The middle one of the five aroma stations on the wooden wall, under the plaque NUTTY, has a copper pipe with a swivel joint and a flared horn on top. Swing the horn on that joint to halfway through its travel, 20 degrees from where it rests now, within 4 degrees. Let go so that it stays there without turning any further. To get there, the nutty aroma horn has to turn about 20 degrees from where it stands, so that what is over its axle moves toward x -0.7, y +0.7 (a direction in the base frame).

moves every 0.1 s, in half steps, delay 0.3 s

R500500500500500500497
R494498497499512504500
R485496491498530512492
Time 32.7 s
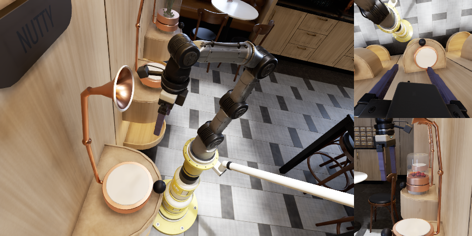C549 R509620344494600497470496405080e576576378

R474492485494554519500
R467490482491574529495
R461486479484584534500
R462484477477586534495
R464484475471584533500
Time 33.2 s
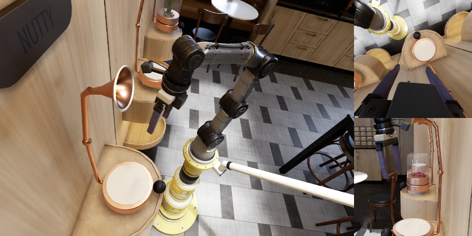C549 R504619341479598499438486423067e577576380

R464486475465580534500
R466486477461576535495
R466484477457574535500
R464482477453572534495
R464484477449568535500
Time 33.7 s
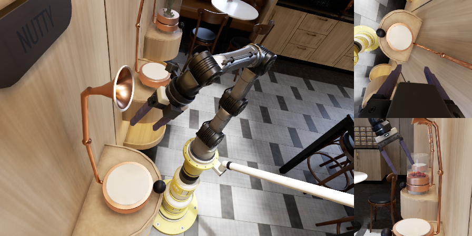C549 R495615335451587501414451487057e577576383

R463484479444562536500
R463484479440558536500
R463484481439554535500
R461482481434550537500
R461482483432546536497
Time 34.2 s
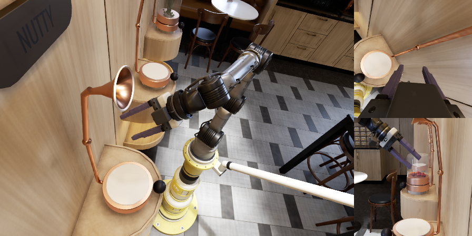C549 R484610328424565504454442567052e575577384

R464486485437536533500
R468488488446528529500
R473490491457520523500
R481494494468514517500
R486496499484508509500
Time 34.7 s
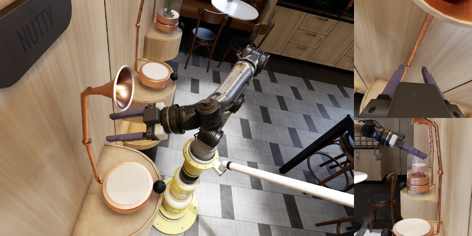C549 R474606324410542506497481598049e572577381

R490500500
hold
hold
hold
R478504500500500500497
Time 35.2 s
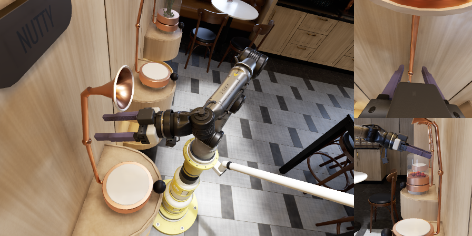C549 R470605323406534507508500600049e570578378

R455508500500500500489
R449510501
R453508499500500500492
R462506499
R471506501
hold
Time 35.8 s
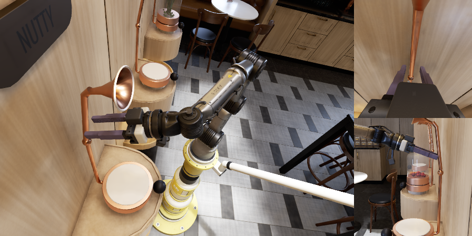C549 R461607323406534507508500600031e566578373

R496500499
hold
R500500500500498500470
hold
hold
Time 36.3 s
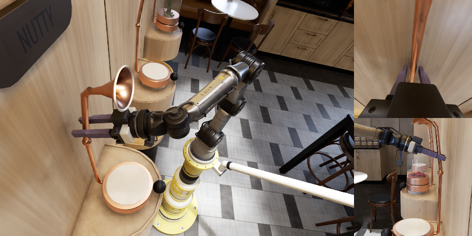C549 R456607323406534507508500600030e565578371

R500500502500502500500
hold
hold
R504500501501500506500
R508500501501500514500
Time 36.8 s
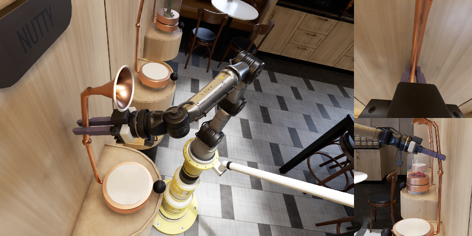C549 R456607323406534506507500600014e565578371

R514500501502500523500
R518500501503502529500e509518508
R520500502502500531500
R520502500503500529500
R518504501502500523500
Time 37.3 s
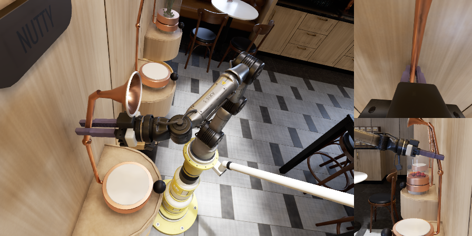C549 R458607323402518507507500600014e566580372

R514504501501500516500
R508504499501500508500
hold
R504504501
hold
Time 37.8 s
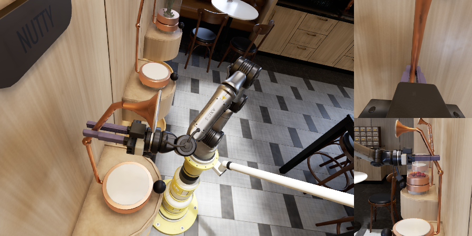C549 R461607322400497507507500600014e566583372

R504504501500500498516
hold
hold
hold
R502500500500500500531
R520500500
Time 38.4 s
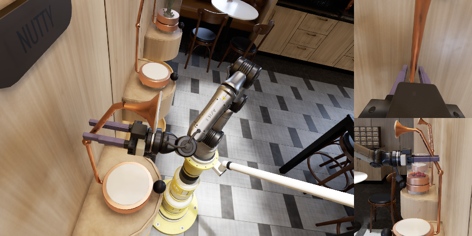C549 R462607322400497507507500600030e566583372

R543504496500500500536
R567508492
R583512493
R574514495
R551510497
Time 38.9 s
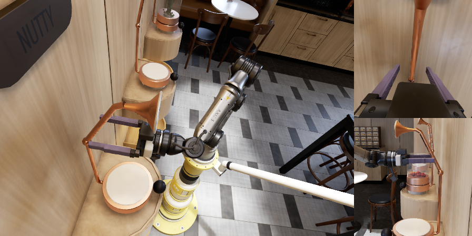C549 R471608322400497507507500600080e568583376

R527504499
R508502499
hold
hold
hold
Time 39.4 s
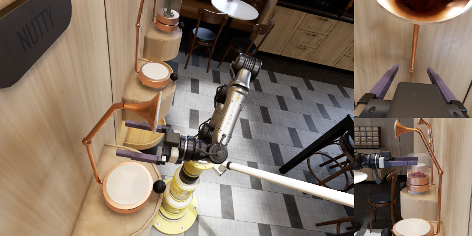C549 R483610321400497507507500600080e569584380

hold
hold
hold
hold
hold
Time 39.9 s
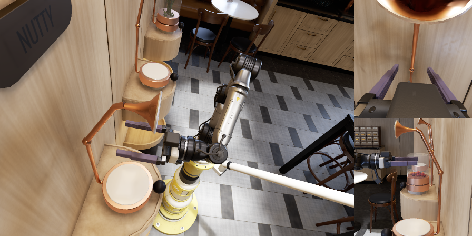C549 R483610321400497507507500600080e569584380

hold
hold
hold
hold
hold
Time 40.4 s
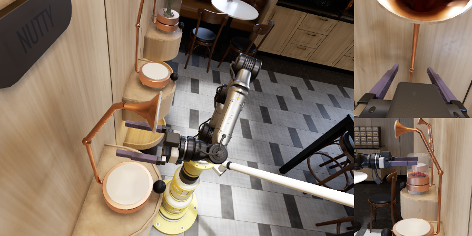C549 R483610321400497507507500600080e569584380

done
